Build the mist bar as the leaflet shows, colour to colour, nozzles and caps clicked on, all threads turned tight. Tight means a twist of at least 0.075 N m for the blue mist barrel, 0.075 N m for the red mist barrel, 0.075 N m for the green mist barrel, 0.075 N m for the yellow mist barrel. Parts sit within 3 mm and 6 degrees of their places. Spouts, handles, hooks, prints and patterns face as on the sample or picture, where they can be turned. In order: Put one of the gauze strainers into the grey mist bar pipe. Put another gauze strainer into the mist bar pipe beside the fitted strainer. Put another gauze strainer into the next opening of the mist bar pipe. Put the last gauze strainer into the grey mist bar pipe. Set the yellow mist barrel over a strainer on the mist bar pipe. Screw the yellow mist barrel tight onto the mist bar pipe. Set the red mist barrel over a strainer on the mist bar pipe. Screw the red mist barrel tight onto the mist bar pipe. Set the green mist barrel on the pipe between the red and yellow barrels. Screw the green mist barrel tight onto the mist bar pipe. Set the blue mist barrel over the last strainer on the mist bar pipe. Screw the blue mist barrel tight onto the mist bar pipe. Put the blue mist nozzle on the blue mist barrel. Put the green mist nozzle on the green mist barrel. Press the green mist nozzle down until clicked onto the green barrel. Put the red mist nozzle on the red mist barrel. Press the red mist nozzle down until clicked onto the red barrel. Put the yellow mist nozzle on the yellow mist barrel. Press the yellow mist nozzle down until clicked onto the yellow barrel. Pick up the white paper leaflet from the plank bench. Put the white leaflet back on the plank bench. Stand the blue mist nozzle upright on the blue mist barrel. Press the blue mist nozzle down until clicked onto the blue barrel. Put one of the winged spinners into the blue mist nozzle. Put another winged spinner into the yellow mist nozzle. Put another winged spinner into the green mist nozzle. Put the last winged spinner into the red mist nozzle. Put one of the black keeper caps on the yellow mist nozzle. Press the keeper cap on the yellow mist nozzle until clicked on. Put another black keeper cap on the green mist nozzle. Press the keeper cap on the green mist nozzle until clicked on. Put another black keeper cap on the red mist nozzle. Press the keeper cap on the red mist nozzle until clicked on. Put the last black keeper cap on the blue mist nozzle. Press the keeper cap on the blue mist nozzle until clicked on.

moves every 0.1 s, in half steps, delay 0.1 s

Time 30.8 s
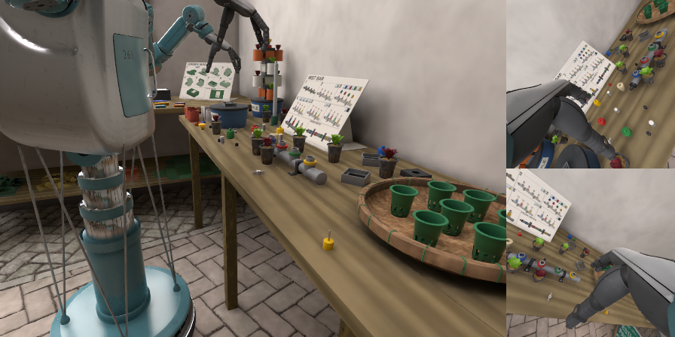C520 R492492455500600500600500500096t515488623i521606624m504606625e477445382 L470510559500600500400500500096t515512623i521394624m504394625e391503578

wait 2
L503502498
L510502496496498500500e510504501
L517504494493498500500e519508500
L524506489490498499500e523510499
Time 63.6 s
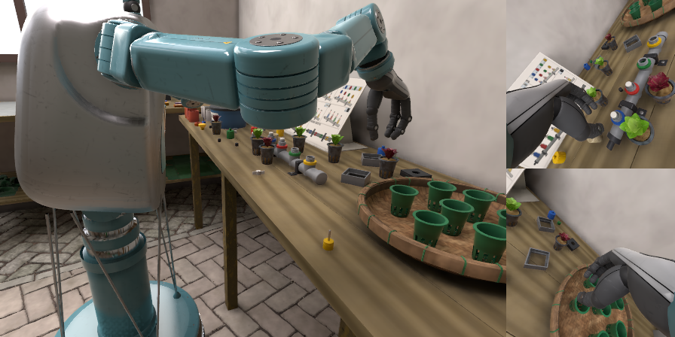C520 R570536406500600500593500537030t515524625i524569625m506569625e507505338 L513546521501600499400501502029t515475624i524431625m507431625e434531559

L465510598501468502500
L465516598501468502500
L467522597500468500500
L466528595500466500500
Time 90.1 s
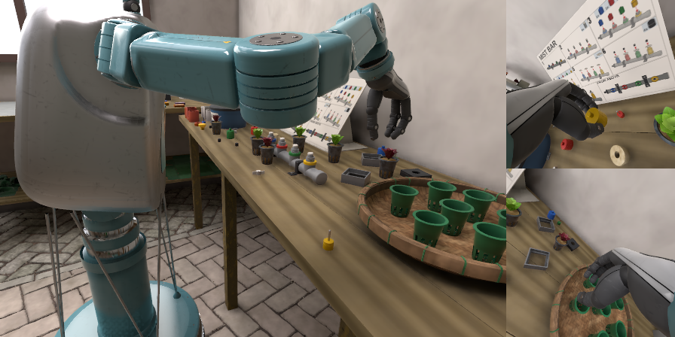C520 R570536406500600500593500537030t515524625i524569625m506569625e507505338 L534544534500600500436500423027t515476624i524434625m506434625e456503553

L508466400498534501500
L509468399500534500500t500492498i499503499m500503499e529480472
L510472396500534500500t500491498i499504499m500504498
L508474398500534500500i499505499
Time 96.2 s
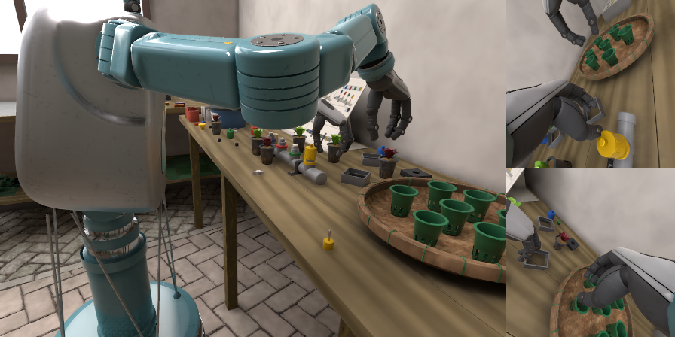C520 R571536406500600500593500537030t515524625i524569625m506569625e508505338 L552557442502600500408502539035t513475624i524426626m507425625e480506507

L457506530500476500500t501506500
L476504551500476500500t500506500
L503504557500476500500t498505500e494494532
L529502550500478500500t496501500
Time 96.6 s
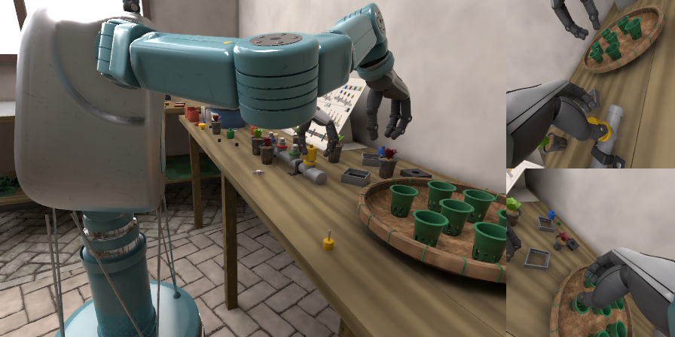C520 R570536406500600500593500537030t515524625i524569625m506569625e507505338 L543557446502600500403502522042t520482625i524426626m507425625e478506513

L548502519t496498500
L551502487500496500500t497496499
L531500459t500495499
L504500443500500500500t503496500
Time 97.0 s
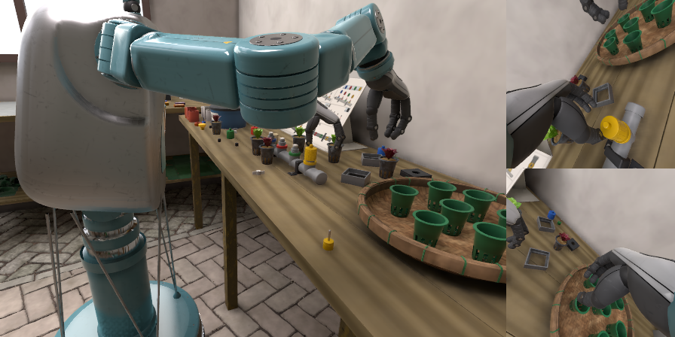C520 R570536406500600500593500537030t515524625i524569625m506569625e508505339 L552558450502600500401502512042t510483624i524426626m507425625e479505508

L471502450t506499501
L447504472t506505501
L446506513t503509501e495496544
L463506542t500508501e492494558
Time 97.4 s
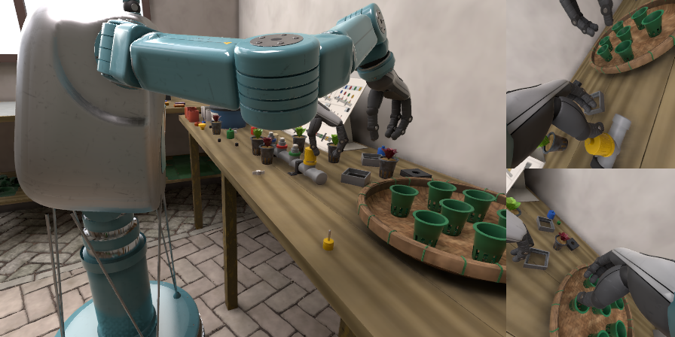C520 R570536406500600500593500536030t515524625i524569625m506569625e507505338 L546558442502600500401502512036t517477624i524426626m507425625e479505508

L496504550t498506501
L527502542t496502500
L541500516t496498500
L542502492t498494499
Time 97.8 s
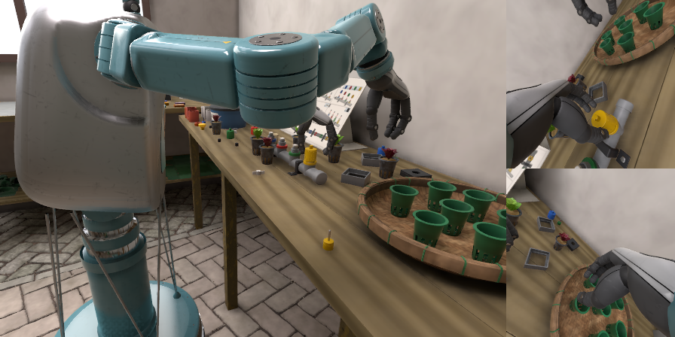C520 R570536406500600500593500537030t515524625i524569625m506569625e507505338 L547558452502600500401502512048t515489625i524426626m507425625e478505513

L527500483t501493500
Lt505493500
Lt506495500
Lt507497500
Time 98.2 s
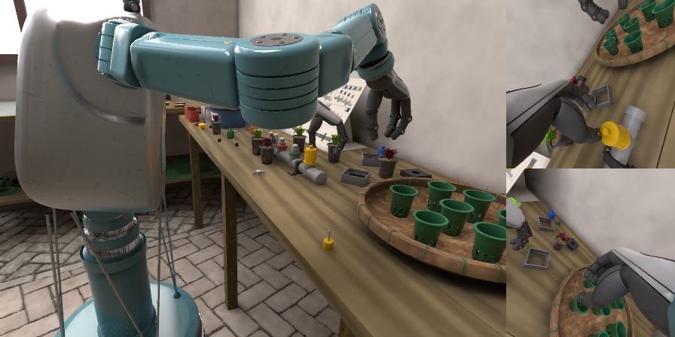C520 R570536406500600500593500537030t515524625i524569625m506569625e508505338 L552558450502600500401502512040t511480624i524426626m507425625e479506509

Lt507500500
L499500484
L501500471t506504501
L496500464t506506501
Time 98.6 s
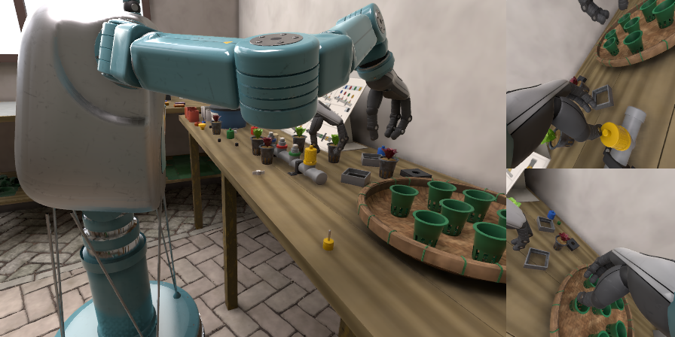C520 R570536406500600500593500537030t515524625i524569625m506569625e508505338 L552558449502600500401502512034t514475623i524426626m507425625e479506507

L484502467t505509501
L480502480t503511501
Lt499510501
Lt497509501
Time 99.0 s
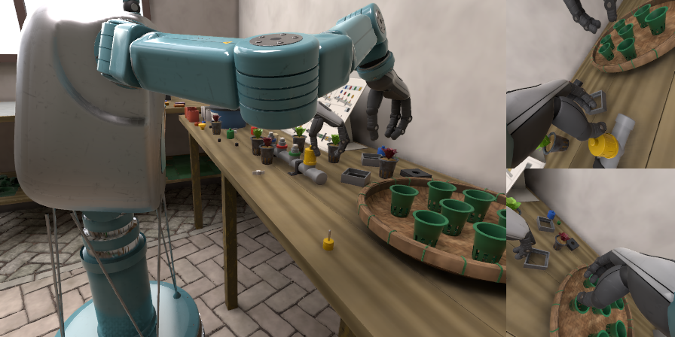C520 R570536406500600500593500536030t515524625i524569625m506569625e507505338 L550558443502600500401502512039t522479624i524426626m507425625e480506505

Lt494507501
Lt493505501
L495504503t492504500
L482504502t491503500
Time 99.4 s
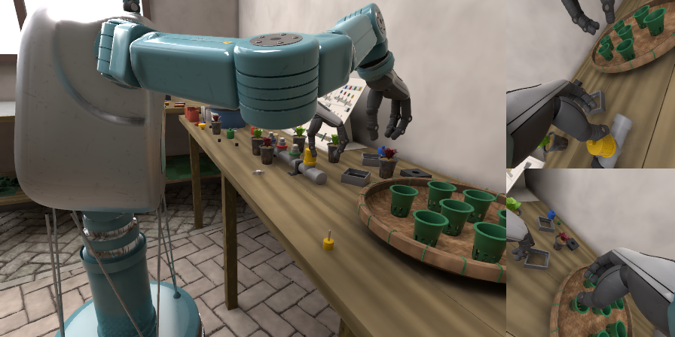C520 R570536406500600500593500537030t515524625i524569625m506569625e507505338 L550558443502600500401502512042t521483625i524426626m507425625e480506505

L473504506t490503499
L472504515t490504500e498494530
L481502522t491504499
L492500517t491502499
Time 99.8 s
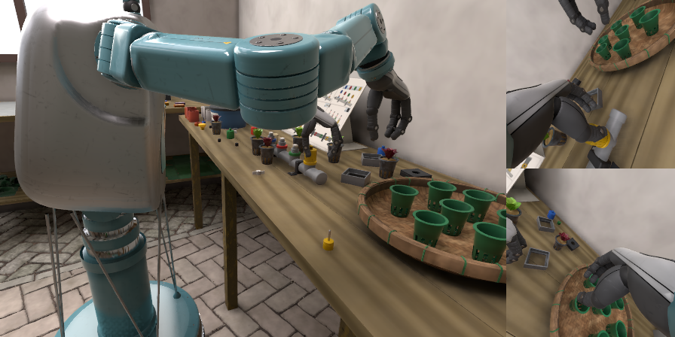C520 R570536406500600500593500537030t515524625i524569625m506569625e508505338 L545559443502600500401502512043t517483625i524426626m507425625e479506508

Lt493498499
Lt496496500
Lt498494500
L501502509t499493500
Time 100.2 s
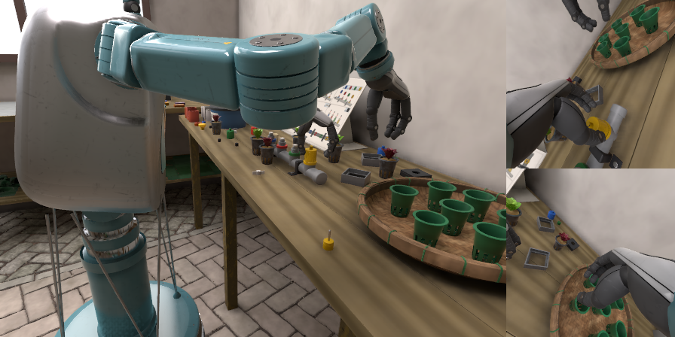C520 R570536406500600500593500537030t515524625i524569625m506569625e508506338 L544558445502600500401502512047t511488625i524426626m507425625e479505510

L500502522t500492499
L505500530t500491499
L515500528t500490499
L521500518t502491499
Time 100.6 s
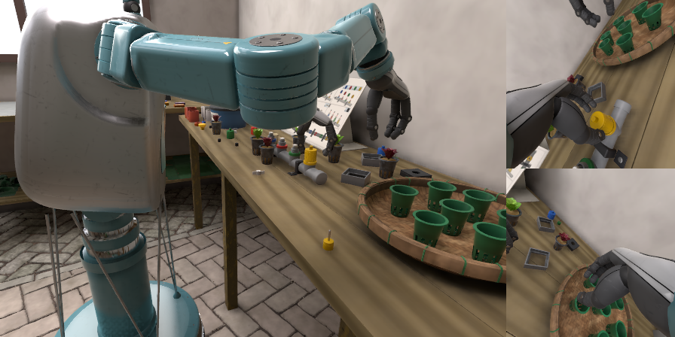C520 R570536406500600500593500537030t515524625i524569625m506569625e508506338 L544559450502600500401502512044t511485624i524426626m507425625e479505513

Lt503491499
Lt504492500
Lt505494500
hold
L499500498t505498500i500502500m500501500
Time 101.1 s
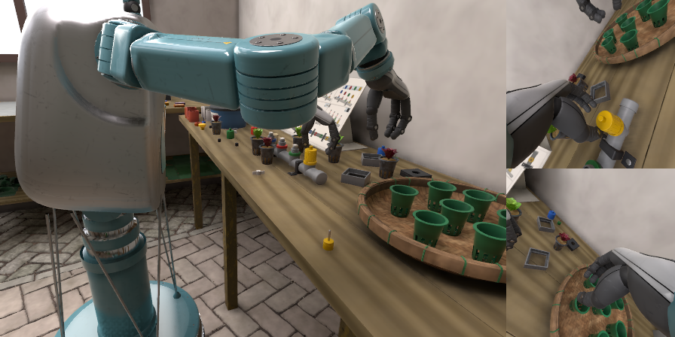C520 R570536406500600500593500537030t515524625i524569625m506569625e508506339 L546559452502600500401502512039t511479624i524426626m507425625e478505514

L492500505t504495499i499504499m500503499
L485498510t504490499i499506499m500505499
L482496509t502500501i500501500m500502500
L480496498t501504501
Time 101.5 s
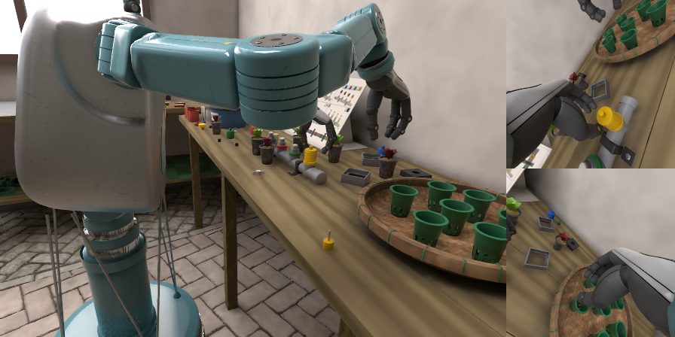C520 R570536406500600500593500537030t515524625i524569625m506569625e508506338 L544558453502600500401502512028t515473624i523430625m507429625e478505517

L479502475
L482506464i500499500
L489506476
L496502493
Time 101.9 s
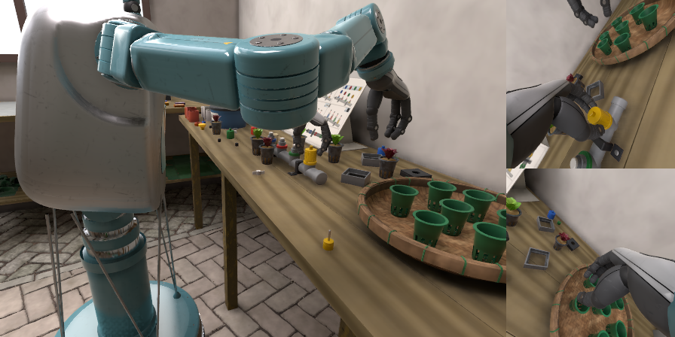C520 R570536406500600500593500536030t515524625i524569625m506569625e508506338 L540559448502600500401502512035t515478624i524428626m507429625e478506515

hold
hold
L500500500500502500500t500495500i500505500m500504500
L500500500500504500500t500496500i500502500m500501500
L500500500500506500500t501490498i500505499m499504499e499492503
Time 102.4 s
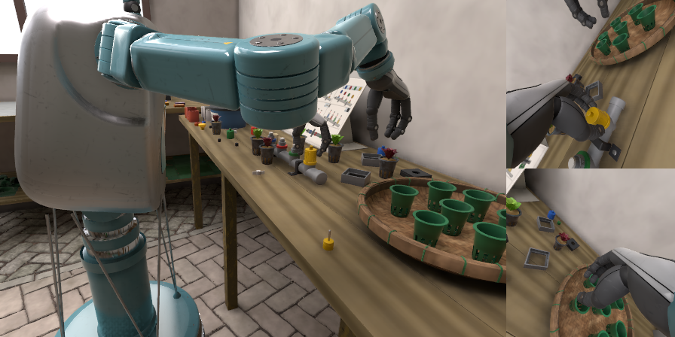C520 R570536406500600500593500537030t515524625i524569625m506569625e508506338 L540559448502600500401502513031t515476624i524430626m507430625e478506515

L500500500500510500500t501485496i499508498m499507498
L500500500500520500500t501483495i499509498m500509497
L500500500500530500500t501482495i499510498m500510497
L500498500500538500500t500483495m500509497
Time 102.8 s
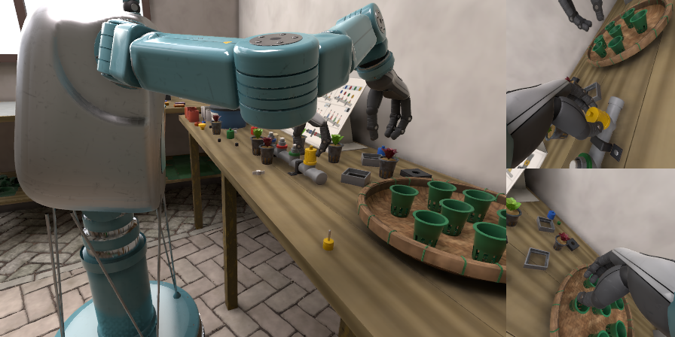C520 R570536406500600500593500537030t515524625i524569625m506569625e508505338 L540559448502600500403502524025t516472624i524432625m506432625e477505517

L500498500500540500500t500484496m500508498
L500498500500526500500t499486496i499509498m500507498
L499498498500510500500t498487497i499508498m500505499
Lt497490497i499507498m500504498
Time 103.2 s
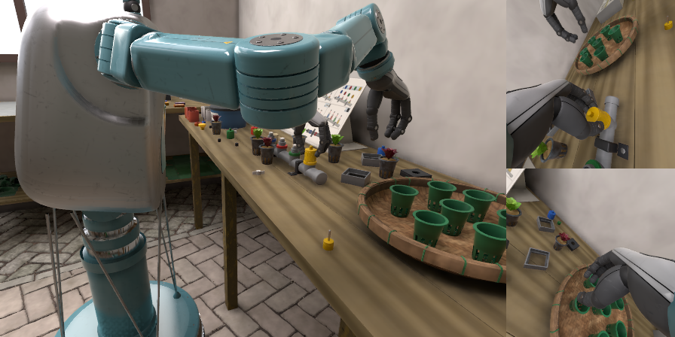C520 R570536406500600500593500537030t515524625i524569625m506569625e508505338 L541559448502600500411502545025t517472624i524431626m506433625e477506520

Lt497491498i499506499m500503499
L499500498500506500500t497493498i499505499m500502499
L499500498500528500500
L500500500502548499500t497494499
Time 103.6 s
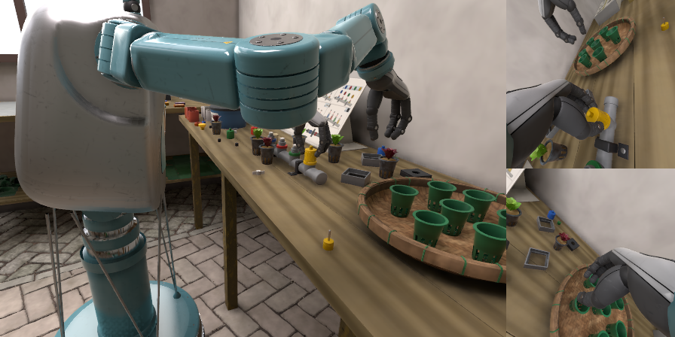C520 R570536406500600500593500537030t515524625i524569625m506569625e507505338 L540559448502600500413502549026t516473624i524432626m506432625e477506520

L501500502502536499500i500504499
L500500500500514500500t497493498
hold
hold
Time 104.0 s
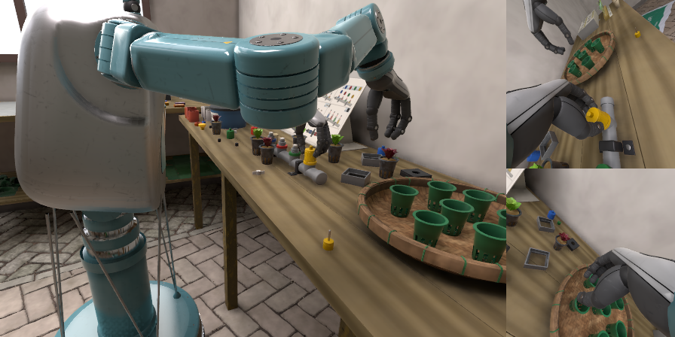C520 R570536406500600500593500537030t515524625i524569625m506569625e508505338 L540559448502600500424502565026t516473624i524432625m506432625e476507521

L499500498501528502500
L499500498501550502500t497492498i499505499m501503499
L500500500500538500500t497491498m501505499
Lt497490498
